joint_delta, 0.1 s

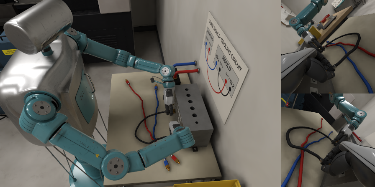R joints 57 26 -51 62 91 -73 -72, 535 -139 61, 2 8 -100, 0 100 8, 15, tips 16 33 124, 20 63 126, 4 63 126. L joints 56 11 -49 60 78 -70 -62, 532 22 61, 3 -9 -100, -1 100 -9, 15, tips 15 -33 124, 19 -63 125, 3 -63 126. Torso joints 373. Base. Camera 399 -651 921, -1 69 -72, 100 -5 -6

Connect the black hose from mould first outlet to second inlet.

R499501500504499501503501t501500499i500502500m500502500 L500499499499501499500502t501501500i500498500m500498500 B500500500
